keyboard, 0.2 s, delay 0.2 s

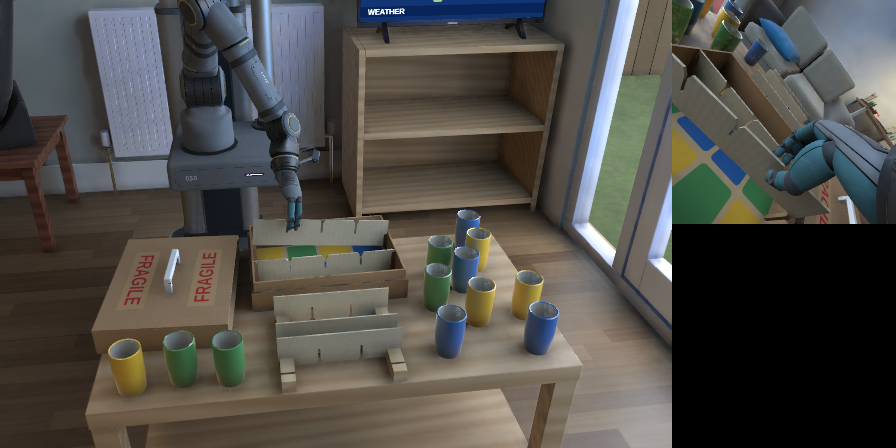R -97 689 1216, -5 99 -10, 19 -9 -98, 18, tips 13 24 104, 18 55 105, 4 55 105. Base. Camera 1256, 0 49 87, 100 0 0

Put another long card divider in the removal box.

> a10 s2
